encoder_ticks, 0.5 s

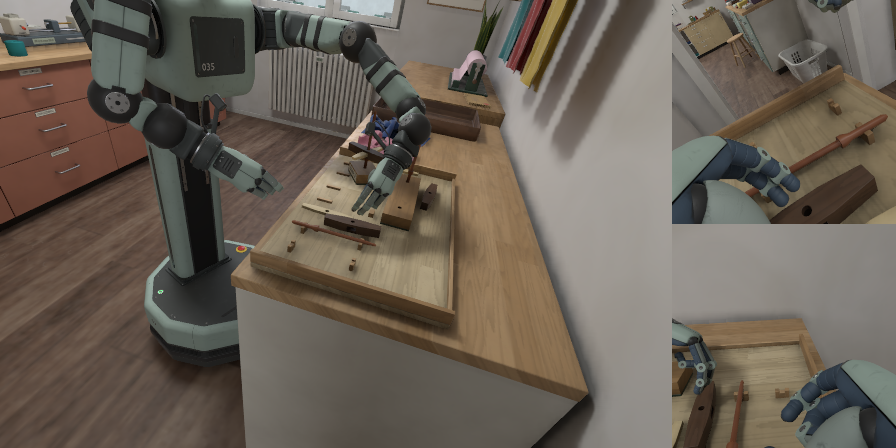R joints 127 7 -25 122 -69 22 -4, 486 -149 941, 7 76 -64, 100 -9 0, 13, tips 14 21 90, 14 58 92, 6 36 62, -8 34 55. L joints 99 5 15 47 -41 -46 -25, 578 28 872, -36 -18 -92, -45 89 0, 34, tips 13 -16 105, 20 -63 105, 5 -62 105, -9 -34 55. Torso joints 710. Base. Camera 906 -537 1255, -46 68 -57, 77 63 12
3493,2124,1761,3431,1261,2301,1999,13,14,21,90,14,58,92,6,36,62,-8,34,55,3172,2100,2220,2586,1576,1525,1761,34,13,-16,105,20,-63,105,5,-62,105,-9,-34,55,710,0,0,2048

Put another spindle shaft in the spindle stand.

3494,2124,1761,3432,1261,2301,1998,13,14,22,90,14,57,91,6,36,62,-8,34,55,3122,2058,2209,2423,1635,1506,1708,38,13,-14,104,20,-64,106,5,-64,105,-9,-34,55,710,0,0,2048
